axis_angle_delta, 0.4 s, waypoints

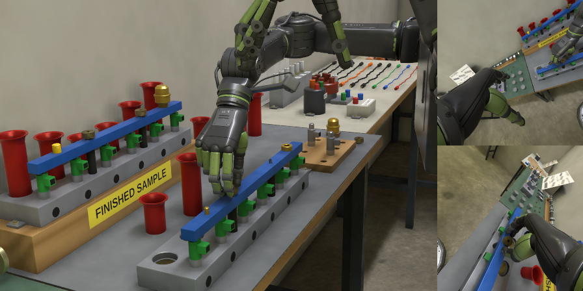R 424 147 130, -1 0 -100, 19 98 -1, 32, tips 15 23 124, 24 70 125, 7 70 125, -10 40 66, -21 40 59. L 281 383 396, 0 0 -100, -100 0 0, 96, tips 15 12 123, 21 -106 124, 4 -106 125, -13 -107 122, -28 -104 102. Base. Camera 197 1099 519, 24 -92 -30, -97 -24 -4

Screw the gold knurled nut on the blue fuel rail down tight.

right position: 0.1 -0.1 -0.1; rotation: 0.00 0.00 1.00 40.2; gripper: 2.9; thumb: 0.0 0.2 0.0; index: 0.0 -0.2 0.0; middle: 0.0 -0.2 0.0; ring: 0.0 0.0 0.0; little: -0.1 0.0 -0.1
left position: 0.1 0.0 0.0; rotation: 0.68 0.61 0.41 0.1
base: 0.0 0.0 0.0
